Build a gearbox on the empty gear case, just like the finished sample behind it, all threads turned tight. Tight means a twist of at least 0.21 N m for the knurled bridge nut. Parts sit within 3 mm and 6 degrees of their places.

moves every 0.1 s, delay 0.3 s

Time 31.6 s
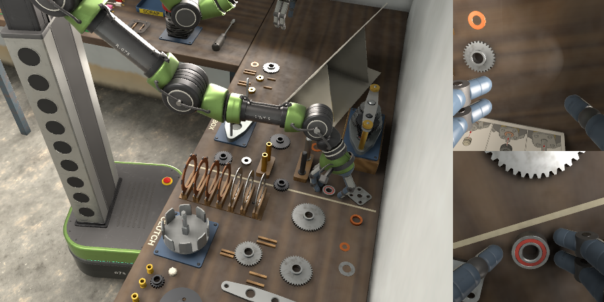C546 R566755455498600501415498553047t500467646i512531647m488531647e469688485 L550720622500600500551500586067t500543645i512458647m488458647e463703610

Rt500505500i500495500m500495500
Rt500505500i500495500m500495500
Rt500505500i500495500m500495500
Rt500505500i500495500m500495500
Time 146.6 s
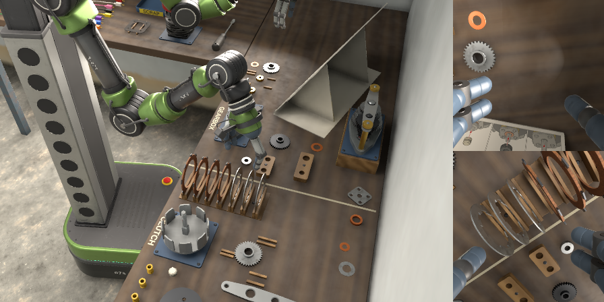C546 R506717449498600502438497578079t500451645i512547646m488547646e432711488 L550720622500600500551500586067t500543645i512458647m488458647e463703610

R502525437499504499500
R501533443
R501538450499502499500
R500541463
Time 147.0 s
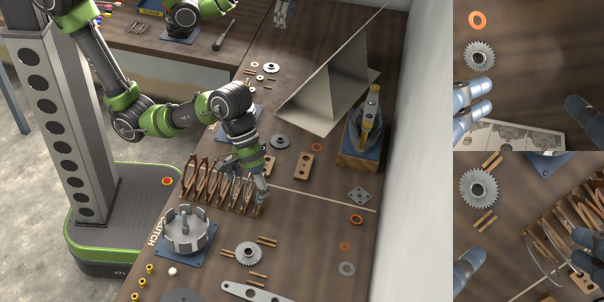C546 R506722426498600502443497582079t500451645i512547646m488547646e435708480 L550720622500600500551500586067t500543645i512458647m488458647e463703610

R500540475499501500500
R500533487
R500524495
R500514499
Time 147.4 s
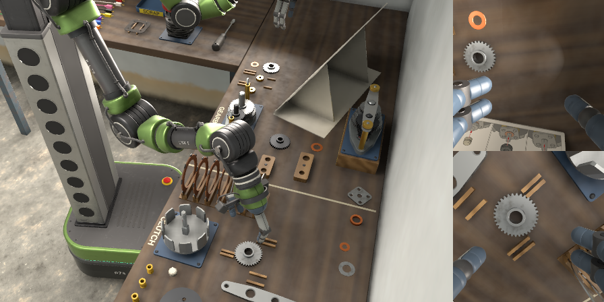C546 R507733410499600502445497583079t500451645i512547646m488547646e435707475 L550720622500600500551500586067t500543645i512458647m488458647e463703610

hold
hold
hold
hold
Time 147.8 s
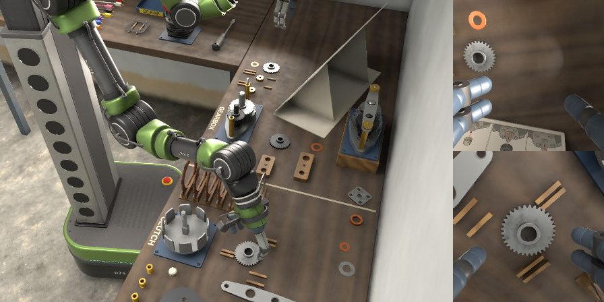C546 R507743407498600502445498584079t500451645i512547646m488547646e434707475 L550720622500600500551500586067t500543645i512458647m488458647e463703610

hold
hold
R500498502
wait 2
R499499501
hold
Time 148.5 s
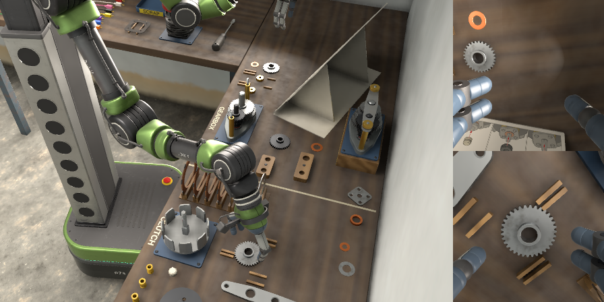C546 R507744407499600502445498584079t500451645i512547646m488547646e434708475 L550720622500600500551500586067t500543645i512458647m488458647e463703610

hold
R499505501500502499500
R499511501500504499500
R498521501500507499500
R498527501500508500500
R498527502
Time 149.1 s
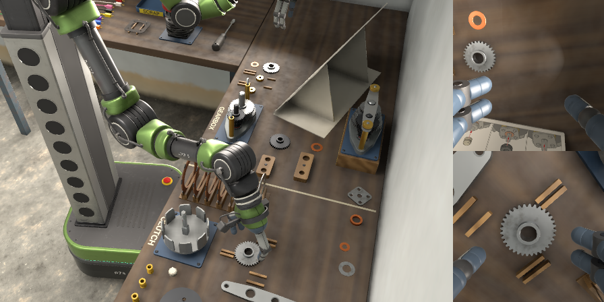C546 R507744407499600502446498584079t500451645i512547646m488547646e434708476 L550720622500600500551500586067t500543645i512458647m488458647e463703610

R499522502
R499513501
hold
hold
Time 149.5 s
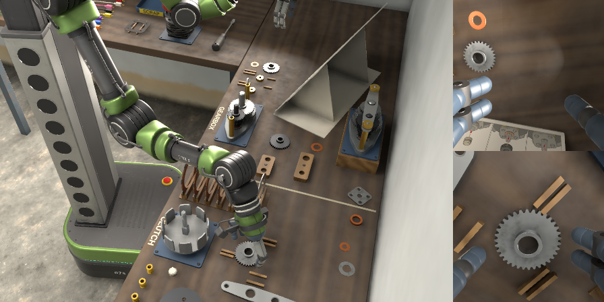C546 R507752407499600502452498588079t500451645i512547646m488547646e433708477 L550720622500600500551500586067t500543645i512458647m488458647e463703610

hold
Rt500501500
hold
R499500500
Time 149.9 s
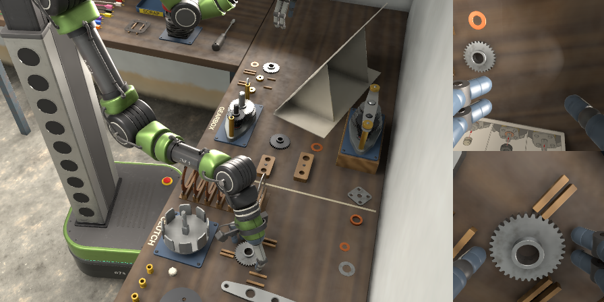C546 R507755407499600501453498588078t500452645i512547646m488547646e433708477 L550720622500600500551500586067t500543645i512458647m488458647e463703610

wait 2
Rt500505500i500495500m500495500
Rt500506500m500494500
Ri500495500
Rt500506500i500495500m500495500
Rt500506500i500495500m500495500
Ri500495500m500495500
Rt500505500i500495500m500495500
Rt500500501i500495500m500500501
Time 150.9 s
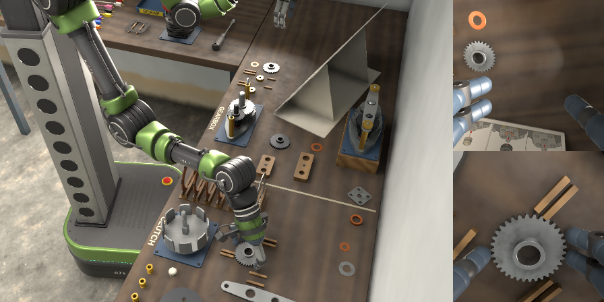C546 R507755407499600501453499588066t500457645i512541646m488540646e433708477 L550720622500600500551500586067t500543645i512458647m488458647e463703610

Rt500507500m500495500
Rt500521496i500486497m500484497
Rt500534490i500476494m500474494
Rt500536488i500473493m500472493
R499499501t500536488i500471493m500471492
R498498501t500529490m500475493
R499491501m500474493
